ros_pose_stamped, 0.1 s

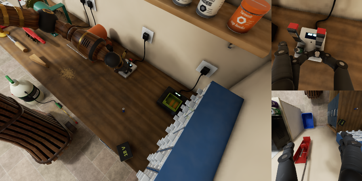R 666 30 573, 0 0 -100, 0 100 0, 126, tips 0 -75 145, 23 74 147, 0 74 147, -23 74 147. L 380 748 75, -9 53 -84, 99 12 -3, 7, tips 0 14 143, 23 -87 141, 0 -10 144, -23 -78 145. Camera 731 338 751, -25 41 -88, 78 62 7
right_pose: {position: {x: 0.6658, y: 0.0304, z: 0.5727}, orientation: {x: 0.000, y: -1.000, z: 0.000, w: 0.000}}
right_gripper: {position: 0.1261}
right_thumb: {thumb_x: 0.0000, thumb_y: -0.0753, thumb_z: 0.1451}
right_index: {index_x: 0.0230, index_y: 0.0736, index_z: 0.1467}
right_middle: {middle_x: 0.0000, middle_y: 0.0736, middle_z: 0.1467}
right_ring: {ring_x: -0.0230, ring_y: 0.0736, ring_z: 0.1467}
left_pose: {position: {x: 0.3803, y: 0.7477, z: 0.0749}, orientation: {x: -0.639, y: -0.716, z: -0.176, w: 0.222}}
left_gripper: {position: 0.0065}
left_thumb: {thumb_x: 0.0000, thumb_y: 0.0141, thumb_z: 0.1426}
left_index: {index_x: 0.0230, index_y: -0.0869, index_z: 0.1414}
left_middle: {middle_x: 0.0000, middle_y: -0.0101, middle_z: 0.1441}
left_ring: {ring_x: -0.0230, ring_y: -0.0781, ring_z: 0.1452}

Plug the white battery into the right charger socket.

right_pose: {position: {x: 0.6657, y: 0.0303, z: 0.5729}, orientation: {x: 0.000, y: -1.000, z: 0.000, w: 0.000}}
left_pose: {position: {x: 0.3801, y: 0.7481, z: 0.0696}, orientation: {x: -0.639, y: -0.716, z: -0.176, w: 0.222}}
left_gripper: {position: 0.0000}
left_thumb: {thumb_x: 0.0000, thumb_y: -0.0120, thumb_z: 0.1281}
left_index: {index_x: 0.0230, index_y: -0.0881, index_z: 0.1407}
left_middle: {middle_x: 0.0000, middle_y: 0.0273, middle_z: 0.1190}
left_ring: {ring_x: -0.0230, ring_y: -0.0785, ring_z: 0.1446}
